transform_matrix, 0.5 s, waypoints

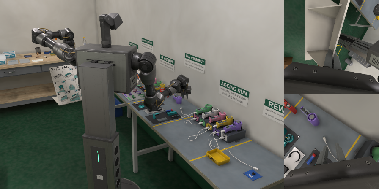R 559 -448 948, 51 -6 -86, 2 -100 8, 25. L 333 417 1197, -31 -39 -87, -54 -67 50, 3. Base. Camera -1430 -696 1782, 88 28 -38, 30 -96 -1
right matrix: 0.861 0.017 0.509 0.559 0.057 -0.996 -0.063 -0.448 0.506 0.083 -0.859 0.948; gripper: 0.025
left matrix: 0.779 -0.544 -0.312 0.333 -0.627 -0.673 -0.392 0.417 0.003 0.501 -0.865 1.197; gripper: 0.003
base: 0.000 0.000 0.000

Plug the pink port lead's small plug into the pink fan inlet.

right matrix: 0.917 0.225 0.330 0.611 0.221 -0.974 0.050 -0.414 0.333 0.027 -0.943 0.853
left matrix: 0.779 -0.542 -0.315 0.333 -0.627 -0.671 -0.395 0.416 0.003 0.505 -0.863 1.198; gripper: 0.000
